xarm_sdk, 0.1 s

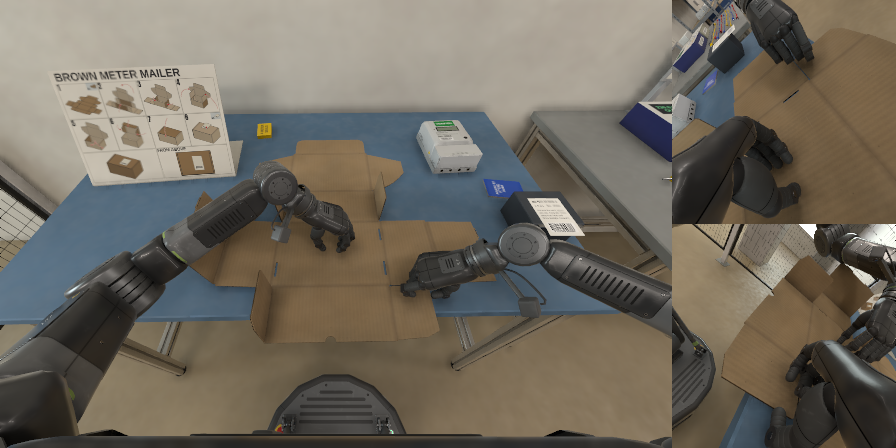R 310 -186 860, 0 13 -99, -1 99 13, 20, tips 17 22 107, 17 70 108, 6 43 74, -10 41 66, -21 40 59. L 427 9 877, 0 1 -100, -1 100 1, 24, tips 15 -26 124, 21 -64 125, 4 -67 125, -12 -69 122, -27 -71 109. Base. Head 0 50. Camera 77 -2 1401, 63 0 -78, 0 -100 0
right.set_servo_cartesian([310.2, -185.9, 859.8, 172.4, 0.2, -179.4])
right.set_gripper_position(177)
right.move_thumb(16.9, 21.7, 107.3)
right.move_index(17.0, 70.2, 107.6)
right.move_middle(6.2, 43.3, 73.9)
right.move_ring(-9.6, 40.6, 65.9)
right.move_little(-21.1, 39.5, 59.1)
left.set_servo_cartesian([426.5, 9.2, 877.1, 179.5, 0.2, -179.2])
left.set_gripper_position(216)
left.move_thumb(15.0, -25.9, 124.2)
left.move_index(20.7, -64.1, 124.6)
left.move_middle(3.7, -66.5, 124.9)
left.move_ring(-12.0, -69.3, 121.7)
left.move_little(-27.5, -70.8, 109.4)
base.move(0.0, 0.0, 0.0)
head.move(0.1, 49.9)

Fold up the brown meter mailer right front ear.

right.set_servo_cartesian([310.2, -179.7, 861.8, 172.0, 0.1, -179.3])
right.set_gripper_position(155)
right.move_thumb(16.8, 24.3, 106.9)
right.move_middle(6.2, 43.3, 73.8)
right.move_ring(-9.6, 40.6, 65.2)
right.move_little(-20.8, 39.5, 58.6)
left.set_servo_cartesian([424.3, 9.7, 863.2, 179.9, -0.3, -179.2])
left.set_gripper_position(234)
left.move_thumb(15.4, -26.3, 124.7)
left.move_index(20.8, -67.4, 125.4)
left.move_middle(3.7, -68.2, 125.6)
left.move_ring(-12.0, -69.5, 121.7)
left.move_little(-27.4, -70.7, 109.4)
base.move(0.0, 0.1, 0.0)
